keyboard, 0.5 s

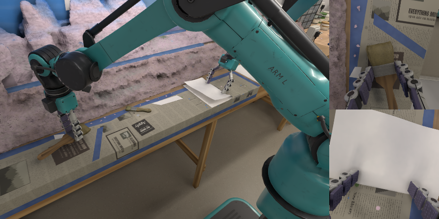R 285 546 872, -34 91 -24, -57 0 82, 101. L -287 493 474, 0 100 0, 81 0 -58, 44. Camera 558, 3 63 78, 100 -4 0

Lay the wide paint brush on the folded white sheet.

R> x1 L> d87 r13 w69 q13 x10
